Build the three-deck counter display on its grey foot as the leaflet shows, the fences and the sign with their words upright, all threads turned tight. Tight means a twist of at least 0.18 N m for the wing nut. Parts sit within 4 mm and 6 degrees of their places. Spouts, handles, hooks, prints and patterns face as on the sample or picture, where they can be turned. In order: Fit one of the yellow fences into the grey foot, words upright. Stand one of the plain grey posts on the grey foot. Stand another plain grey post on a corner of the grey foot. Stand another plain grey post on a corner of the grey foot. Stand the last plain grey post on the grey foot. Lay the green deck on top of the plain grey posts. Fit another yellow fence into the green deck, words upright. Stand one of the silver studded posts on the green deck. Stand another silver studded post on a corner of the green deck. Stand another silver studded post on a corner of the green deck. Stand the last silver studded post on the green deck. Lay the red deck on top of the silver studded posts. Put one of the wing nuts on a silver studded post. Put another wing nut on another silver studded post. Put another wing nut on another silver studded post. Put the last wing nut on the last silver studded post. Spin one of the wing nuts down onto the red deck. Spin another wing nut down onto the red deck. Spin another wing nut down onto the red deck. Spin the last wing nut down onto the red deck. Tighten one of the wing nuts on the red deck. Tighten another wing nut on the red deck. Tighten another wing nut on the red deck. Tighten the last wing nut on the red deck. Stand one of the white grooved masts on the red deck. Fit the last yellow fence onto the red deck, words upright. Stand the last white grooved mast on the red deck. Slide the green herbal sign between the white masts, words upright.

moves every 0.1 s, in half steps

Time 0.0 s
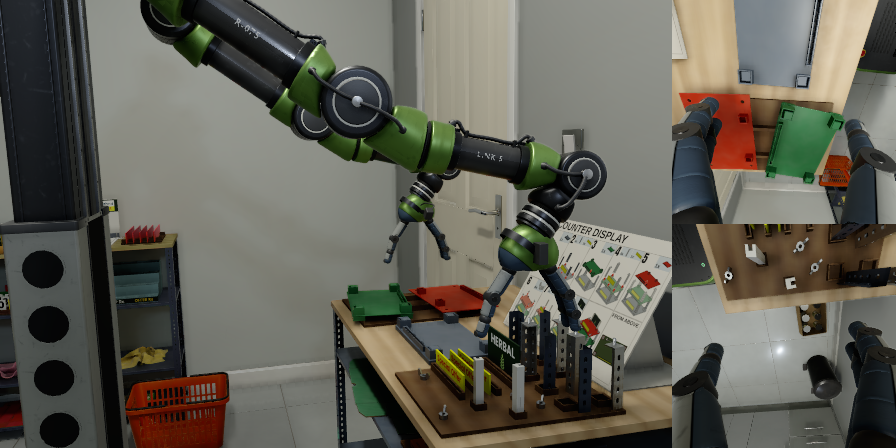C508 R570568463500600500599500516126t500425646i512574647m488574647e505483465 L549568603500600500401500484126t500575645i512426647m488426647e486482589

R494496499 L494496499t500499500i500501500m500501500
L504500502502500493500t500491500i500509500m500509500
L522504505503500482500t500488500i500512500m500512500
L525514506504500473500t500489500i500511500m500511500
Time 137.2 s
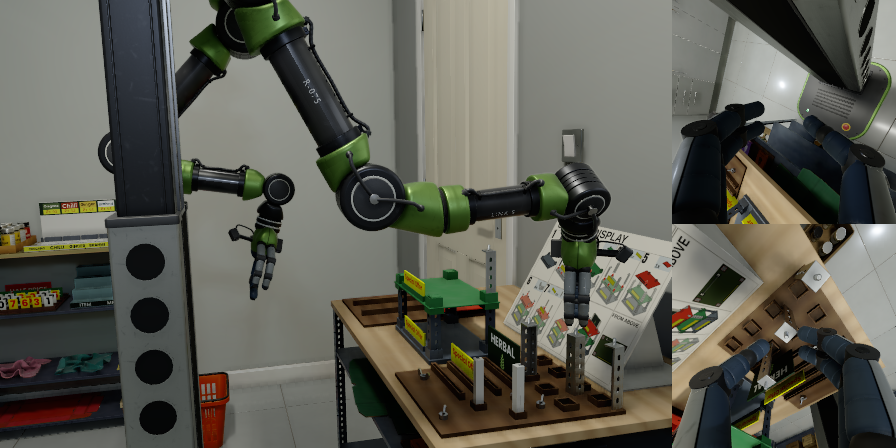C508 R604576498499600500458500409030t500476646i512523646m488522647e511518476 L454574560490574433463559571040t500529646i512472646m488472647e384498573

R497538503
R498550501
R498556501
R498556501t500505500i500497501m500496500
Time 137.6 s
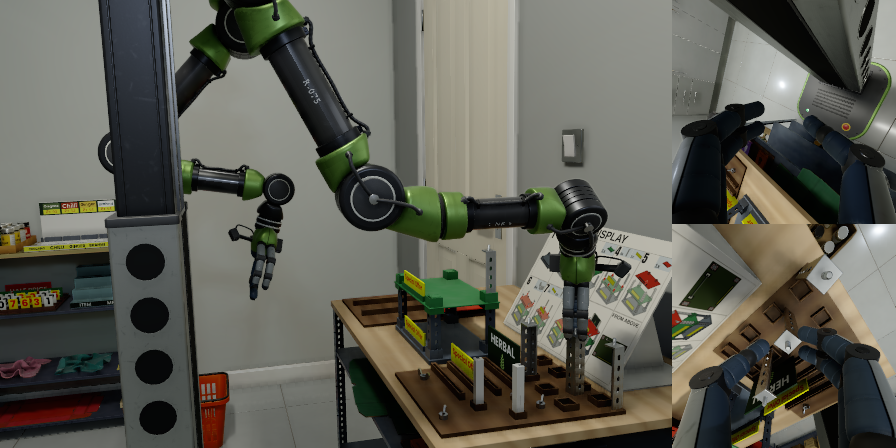C508 R604584498500600500457500410030t500476646i512523646m488522647e511518476 L454574560490574433463559571040t500529646i512472646m488472647e384498573

R497550500t500506500i500496501m500495500
R499542498i500496500m500495500
R499534498t500506500i500494500m500495500
R499526498t500506500i500494500m500495500
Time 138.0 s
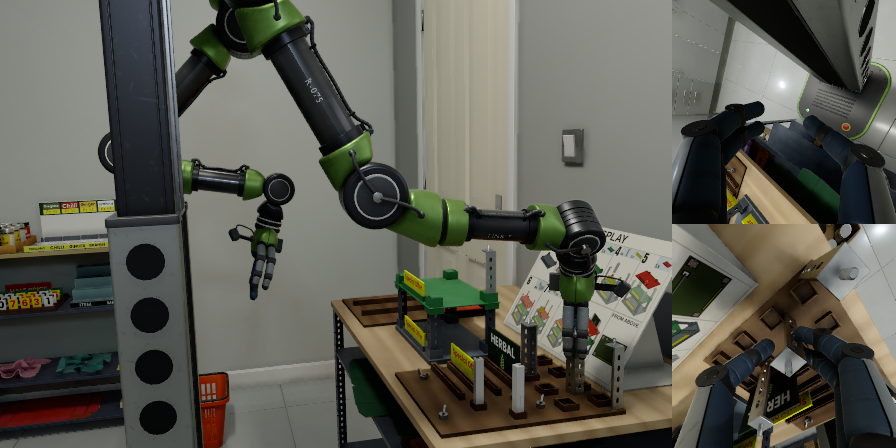C508 R604592498500600500457500410019t500482646i512519647m488518647e513517477 L454574560490574433463559571040t500529646i512472646m488472647e384498573

R496516495t500506500i500494500m500495500
R494508492t500506500i500494500m500495500
R494502489t500506500i500494500m500495500
R494498489t500506500i500494500m500495500
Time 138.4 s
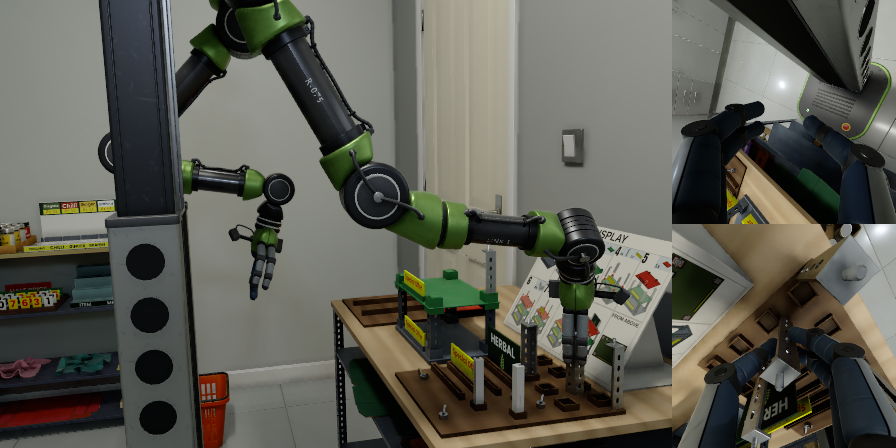C508 R604595497500600500457500410006t500489646i512512647m488512647e513517476 L454574560490574433463559571040t500529646i512472646m488472647e384498573

R494498489t500505500i500494500m500494500
R494498492i500494500m500494500
Rt500502499i500498499m500499499
Rt500506497i500496498m500497498
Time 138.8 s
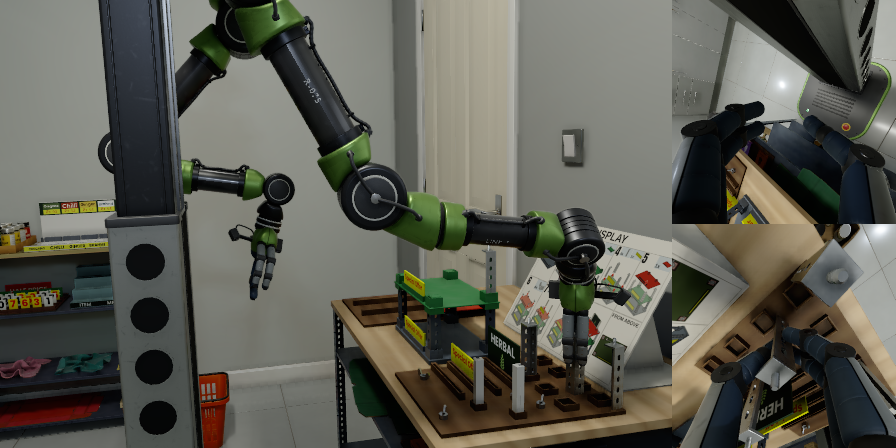C508 R603594496501600500457500410000t500493646i512507648m488507647e512518476 L454574560490574433463559571040t500529646i512472646m488472647e384498573

Rt500511494i500493496m500494496
Rt500513493i500491495m500491496
hold
Rt500511495i500491496
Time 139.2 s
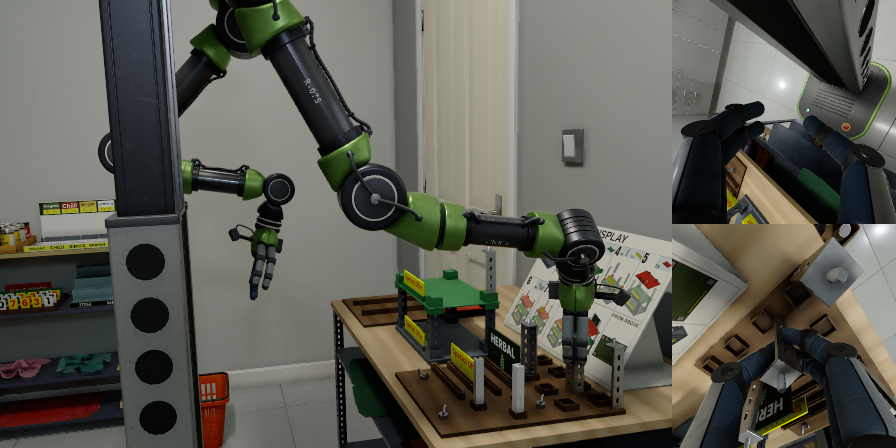C508 R603595496500600500457500410000t500496644i512506646m488507646e512518476 L454574560490574433463559571040t500529646i512472646m488472647e384498573

hold
hold
R499478498
R497458500
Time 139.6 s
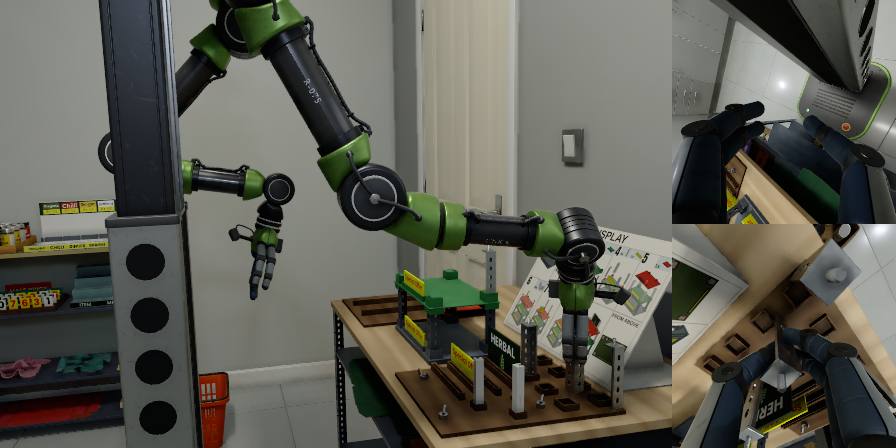C508 R603593496500600500457500410000t500496644i512506646m488507646e512518476 L454574560490574433463559571040t500529646i512472646m488472647e384498573

R486432501
R468414508498502501500
R437402517495506504500
R407400528492508506500
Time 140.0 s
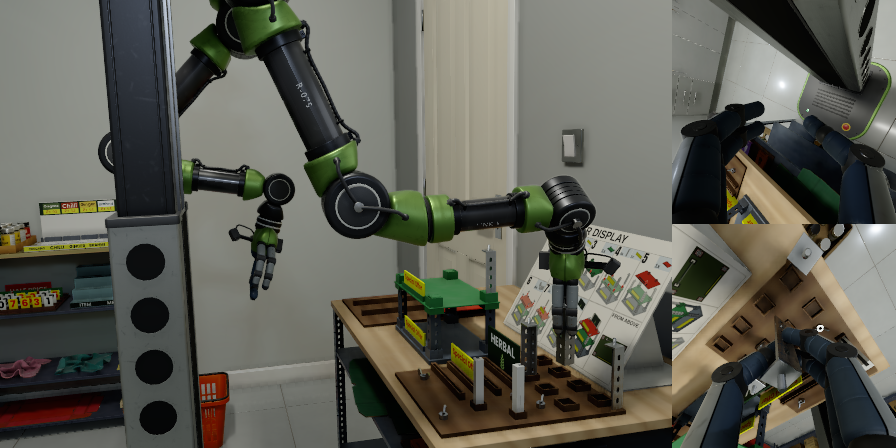C508 R597579498500600499456499410000t500496644i512506646m488507646e505521476 L454574560490574433463559571040t500529646i512472646m488472647e384498573

R387404545492512506500
R381410563494514505500
R383418581498514501500
R389426595500512500500
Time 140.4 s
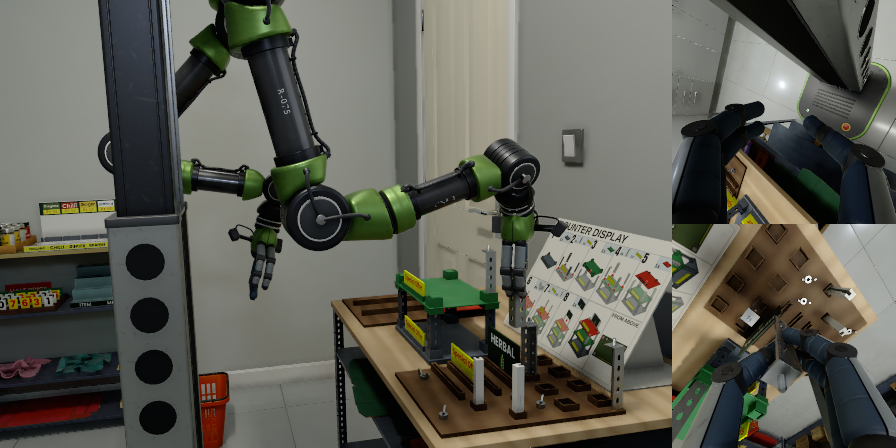C508 R578564508498600496449495414000t500496644i512506646m488507646e489525477 L454574560490574433463559571040t500529646i512472646m488472647e384498573

R396432607503510497500
R401436613504508499500
R402442618506508498500
R402450618506506498500
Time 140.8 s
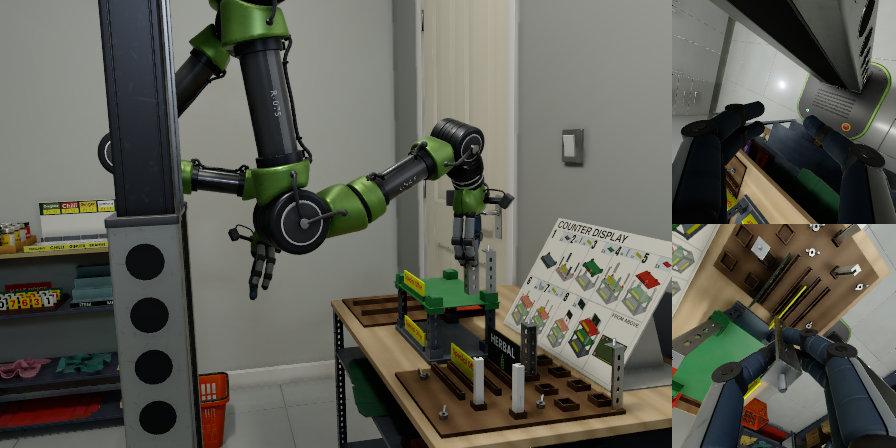C508 R561554528499600498445498417000t500496644i512506646m488507646e480527478 L454574560490574433463559571040t500529646i512472646m488472647e384498573

R407472614506506498500
R417494601
R443522569
R469536535
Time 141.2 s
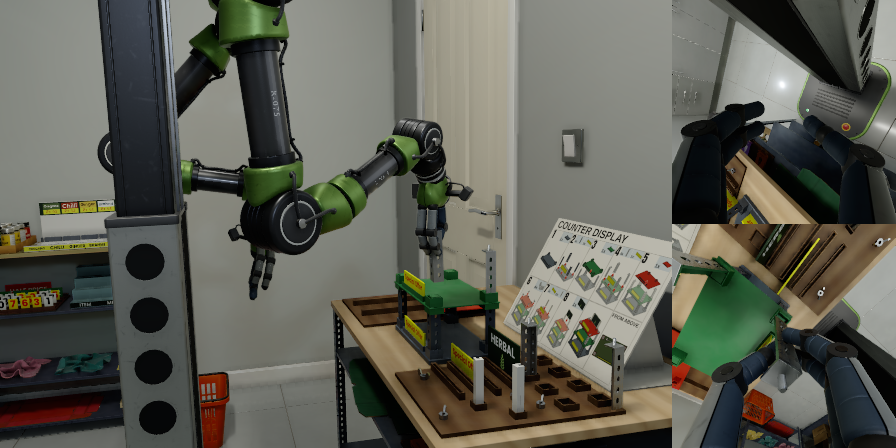C508 R548553544500600499443500418000t500496644i512506646m488507646e476527478 L454574560490574433463559571040t500529646i512472646m488472647e384498573

R489534509
R499520498
hold
hold
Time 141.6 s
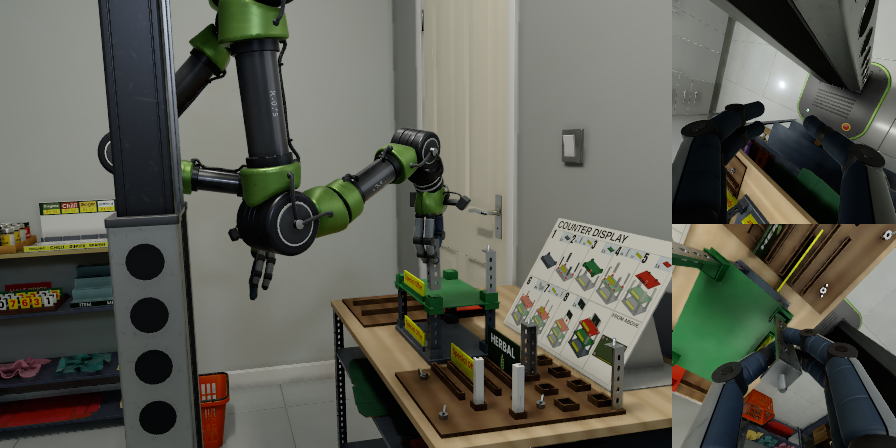C508 R548557544500600500443500418000t500496644i512506646m488507646e475527477 L454574560490574433463559571040t500529646i512472646m488472647e384498573

Rt500510495i500490495m500491496
hold
R500500500498500501500
R501504502495500504500
R503508503491500508500
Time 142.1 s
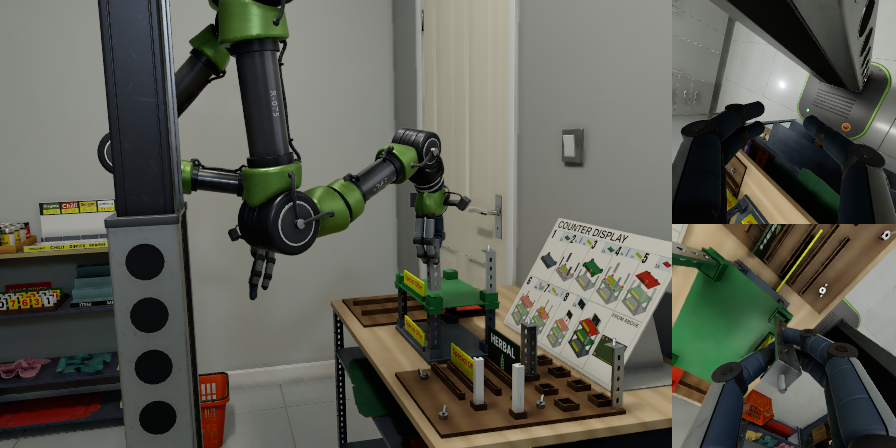C508 R548557544499600498443498418000t500496644i512506646m488507646e475527477 L454574560490574433463559571040t500529646i512472646m488472647e384498573

R503512503489500509500
R501512502489500506500
R501512502493500503500
R497512500
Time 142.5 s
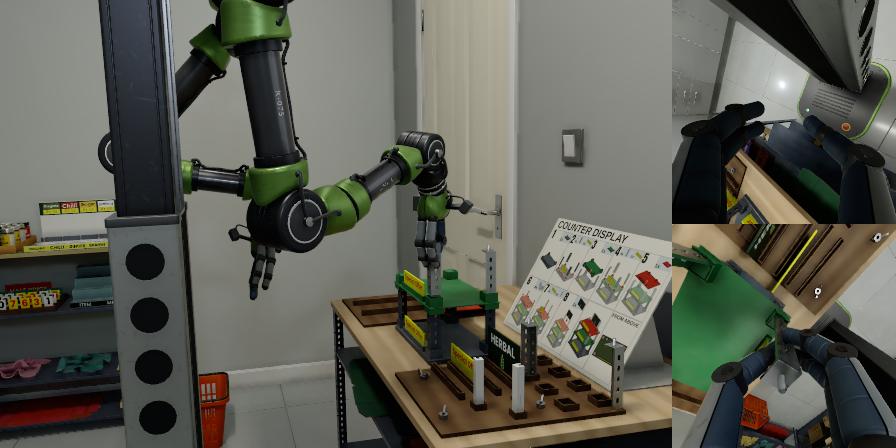C508 R548560545495600493443491418000t500496644i512506646m488507646e478527480 L454574560490574433463559571040t500529646i512472646m488472647e384498573

R499512498
R499512498
R499512498
R499514498
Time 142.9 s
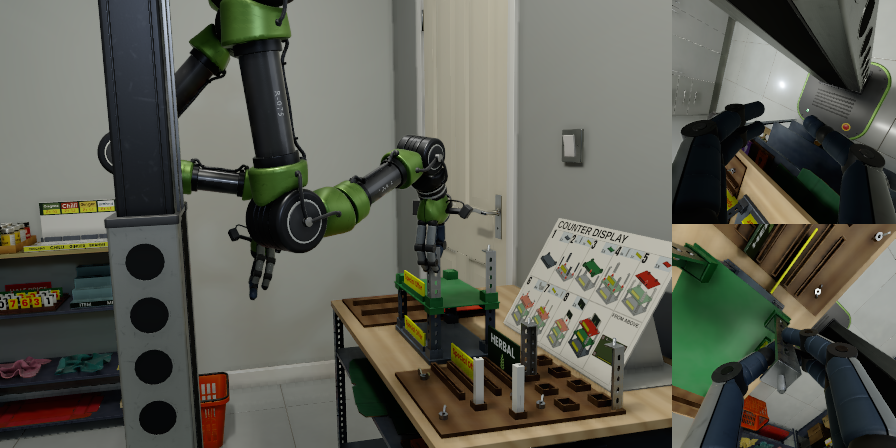C508 R548562544495600492443491418000t500496644i512506646m488507646e478527480 L454574560490574433463559571040t500529646i512472646m488472647e384498573

R499514498
R499514498
R499514498
R500514500
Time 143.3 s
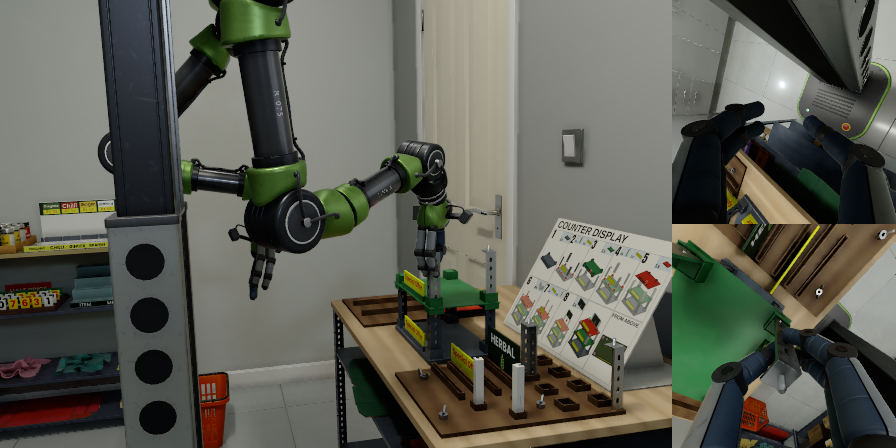C508 R548564544495600492443491418000t500496644i512506646m488507646e477527479 L454574560490574433463559571040t500529646i512472646m488472647e384498573

R500510500
R500506500
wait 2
Rt500508497i500492497m500493497
Rt500503499i500497499m500497499
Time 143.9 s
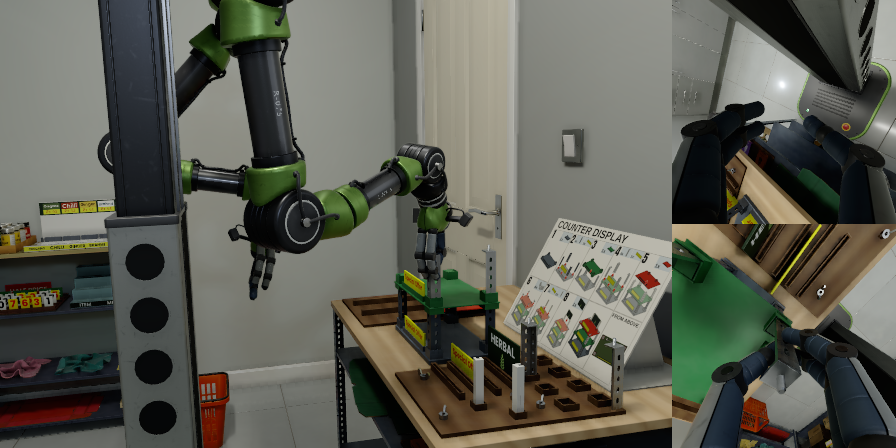C508 R548566544495600492443491418000t500495645i512506646m488507646e477527479 L454574560490574433463559571040t500529646i512472646m488472647e384498573

Rt500499500i500501500m500501500
Rt500498500i500502500m500502500
Rt500497500i500503500m500503500
Rt500496500i500504500m500504500
Rt500486500i500512500m500513500
R499500498t500483500i500515500m500514500
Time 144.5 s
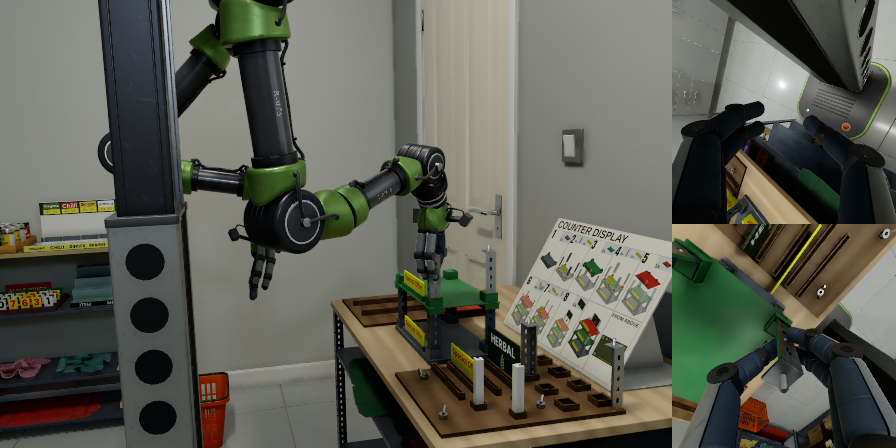C508 R548566545495600492443491418002t500492645i512510646m488511646e477527479 L454574560490574433463559571040t500529646i512472646m488472647e384498573

Rt500487500i500511500m500511500
hold
hold
R504500505
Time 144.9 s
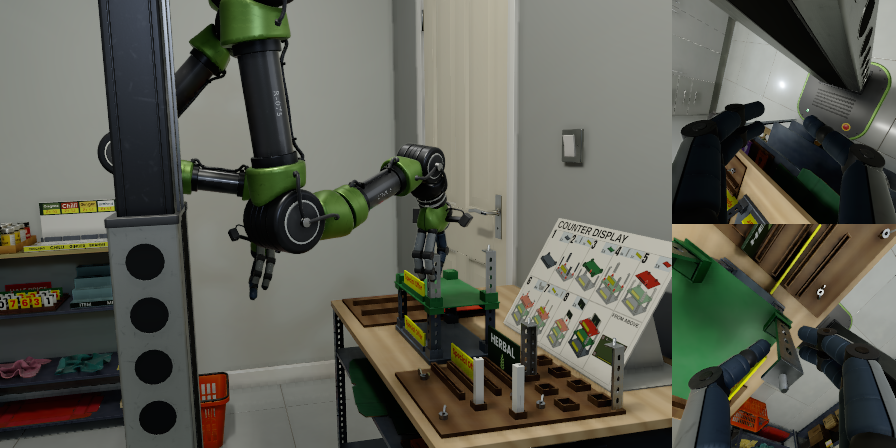C508 R548566544495600492443491418029t500477645i512523646m488523646e477527479 L454574560490574433463559571040t500529646i512472646m488472647e384498573

R506500511
R508498514
R507496512
R505484506
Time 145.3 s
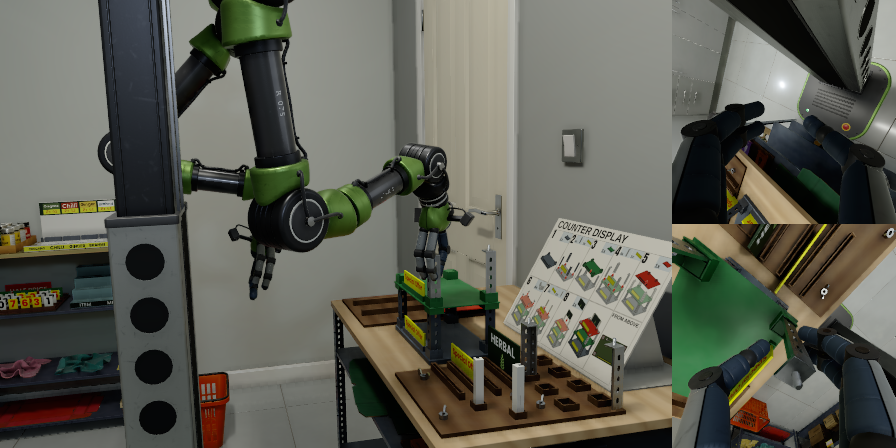C508 R549565547495600492443491418030t500477645i512523646m488523646e479526481 L454574560490574433463559571040t500529646i512472646m488472647e384498573

R503468503
R500450500
R500436500
R499424498
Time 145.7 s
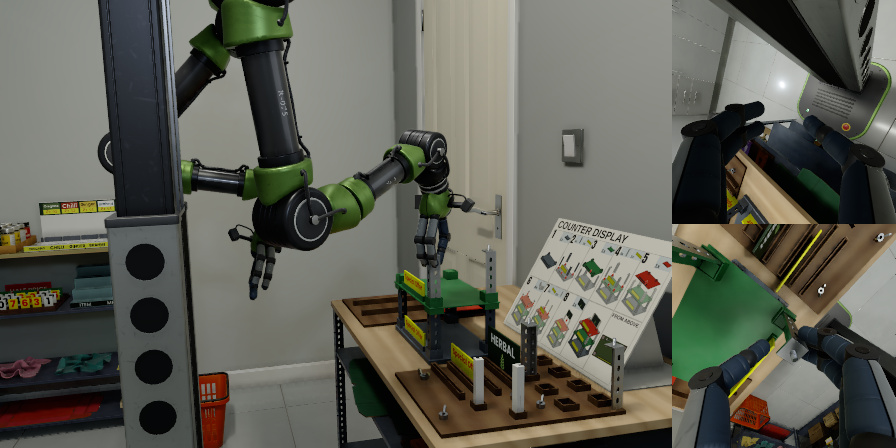C508 R550557547495600492443491418030t500477645i512523646m488523646e480526482 L454574560490574433463559571040t500529646i512472646m488472647e384498573

R502416496500498500500
R521420478499486498500
R542434456498470494500
R564474430497454490500
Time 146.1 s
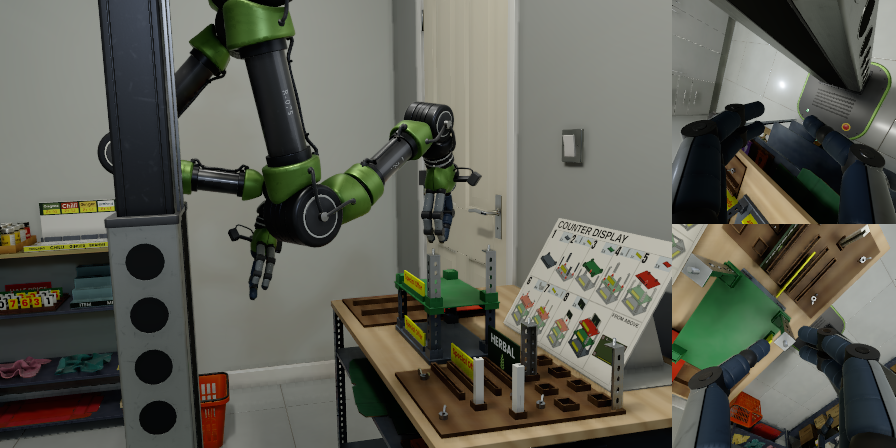C508 R554545543498600492452492413030t500477645i512523646m488523646e485525485 L454574560490574433463560571040t500529646i512472646m488472647e384498573

R579514416496444485500
R581542412497446484500
R574548420499450483500
R558540435499462486500
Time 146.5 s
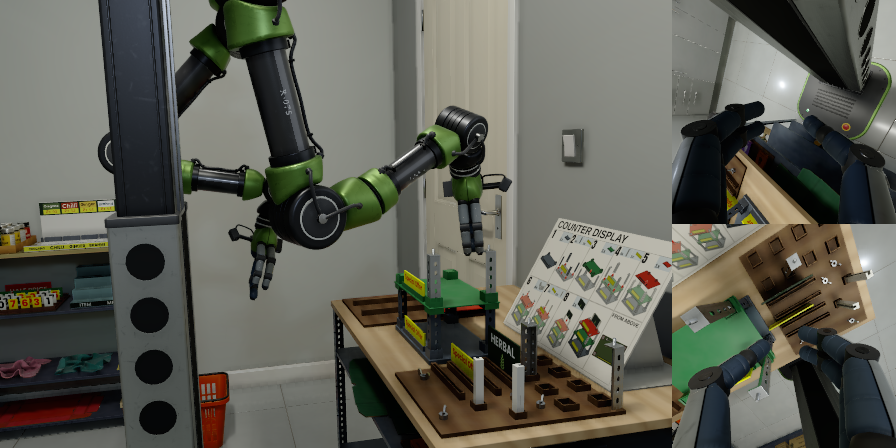C508 R567551529509599491480493402030t500477645i512523646m488523646e486525482 L454574560490574433463559571040t500529646i512472646m488472647e384498573

R542530453498472488500
R524518473499484493500
hold
hold
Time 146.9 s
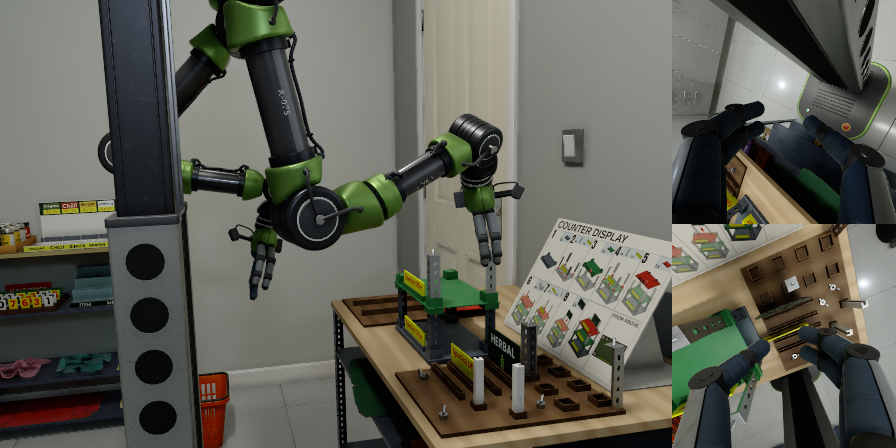C508 R572554524514599492489494401030t500477645i512523646m488523646e486526480 L454574560490574433463559571040t500529646i512472646m488472647e384498573

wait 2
R497504500 L499504498
R497516500e499516498 L499516498e500516500
R499534498e499534498 L500534500e500534500
R499548498e500548500 L500548500e500550497
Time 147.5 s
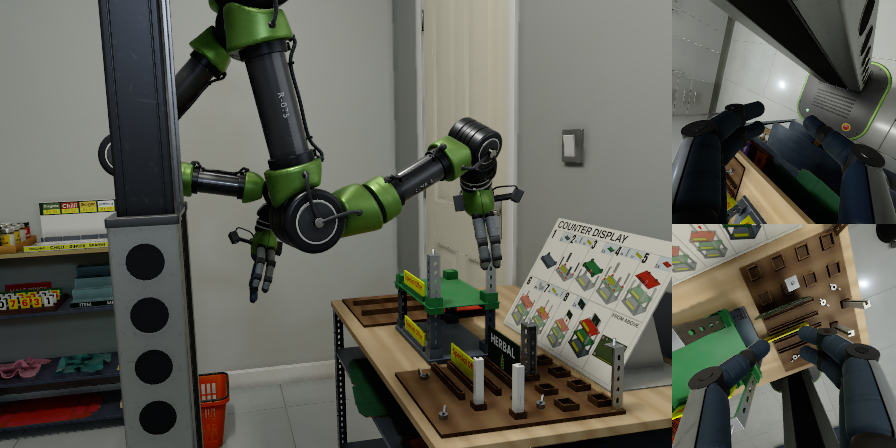C508 R572556524514599492489494401030t500477645i512523646m488523646e486528480 L454577560490574433463559571040t500529646i512472646m488472647e384500573

R499550498e500554500 L500550500e499552498
R500540500e501546502 L499540498e499544498
hold
L497508500
